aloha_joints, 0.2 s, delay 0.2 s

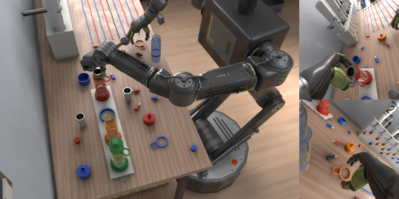R joints 91 123 -128 135 32 -36 49, 244 -430 29, 0 1 -100, 98 -18 0, 60, tips 15 9 124, 24 84 125, 6 85 125, -10 40 66, -21 39 59. L joints 89 -6 -88 55 93 -55 -11, 538 -187 176, 2 1 -100, -34 94 0, 46, tips 15 -16 124, 24 -77 125, 6 -78 126, -10 -41 61, -22 -40 56. Torso joints 413. Base. Camera 700 644 1120, -25 -53 -81, -90 43 0
[1.552, -0.108, -1.530, 0.961, 1.624, -0.952, -0.188, 0.48, 0.015, -0.016, 0.124, 0.024, -0.077, 0.125, 0.006, -0.078, 0.126, -0.010, -0.041, 0.061, -0.022, -0.040, 0.056, 1.597, 2.141, -2.234, 2.360, 0.553, -0.624, 0.857, 0.63, 0.015, 0.009, 0.124, 0.024, 0.084, 0.125, 0.006, 0.085, 0.125, -0.010, 0.040, 0.066, -0.021, 0.039, 0.059, 0.413, 0.000, 0.000, 0.000]

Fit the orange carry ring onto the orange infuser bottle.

[1.552, -0.108, -1.530, 0.961, 1.624, -0.952, -0.187, 0.48, 0.015, -0.016, 0.124, 0.024, -0.077, 0.125, 0.006, -0.079, 0.126, -0.010, -0.041, 0.064, -0.022, -0.040, 0.058, 1.630, 2.127, -2.294, 2.340, 0.501, -0.624, 0.885, 0.56, 0.015, 0.013, 0.124, 0.024, 0.082, 0.125, 0.006, 0.082, 0.125, -0.011, 0.040, 0.066, -0.021, 0.039, 0.059, 0.413, 0.000, 0.000, 0.000]
